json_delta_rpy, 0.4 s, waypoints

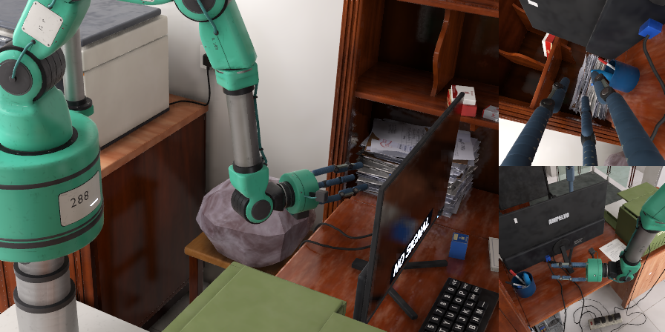R 698 411 182, 54 84 0, 74 -47 -48, 48. Camera 1249 -1188 1092, -42 78 -47, 87 49 4

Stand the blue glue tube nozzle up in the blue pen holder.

{"arm": {"position": {"x": -7.1, "y": -11.0, "z": 11.3}, "rotation": {"roll": 0.3, "pitch": -0.2, "yaw": 0.0}, "grip": 0.67}}
